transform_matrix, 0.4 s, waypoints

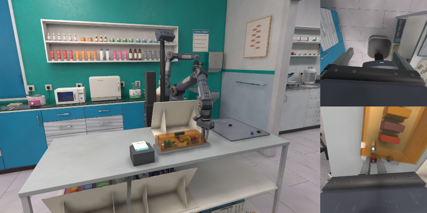R 48 -749 53, -1 -1 -100, -34 94 -1, 16. L 419 152 384, 0 0 -100, 0 -100 0, 110. Base. Camera -527 -1747 537, 25 94 -23, 97 -26 -1
right matrix: -0.941 -0.340 -0.005 0.048 -0.340 0.941 -0.011 -0.749 0.008 -0.008 -1.000 0.053; gripper: 0.016
left matrix: 1.000 0.000 -0.002 0.419 0.000 -1.000 0.000 0.152 -0.002 0.000 -1.000 0.384; gripper: 0.110
base: 0.000 0.000 0.000

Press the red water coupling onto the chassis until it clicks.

right matrix: -0.941 -0.339 0.001 0.050 -0.339 0.941 0.003 -0.747 -0.002 0.002 -1.000 0.038; gripper: 0.009
left matrix: 1.000 0.000 -0.001 0.419 0.000 -1.000 0.000 0.151 -0.001 0.000 -1.000 0.385
base: 0.001 0.000 0.000
